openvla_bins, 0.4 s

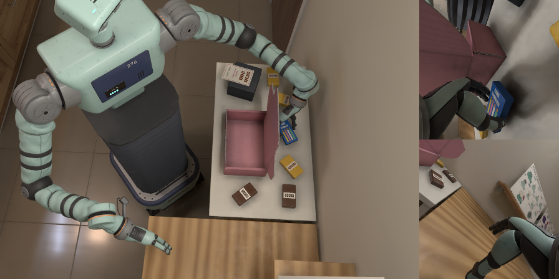R -169 327 1076, 24 57 78, 89 20 -42, 81, tips 13 -10 103, 18 89 104, 3 90 105. L 297 -34 1329, 26 76 60, 91 -41 13, 45, tips 13 -11 104, 18 -68 105, 4 -68 105. Base. Camera 1250, 1 -38 -92

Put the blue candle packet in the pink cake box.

128 128 128 128 128 128 255 128 128 128 128 128 128 128 128 128 135 113 53 125 119 94 92 127 127 128 128 129 128 128 128 128 128 128 128
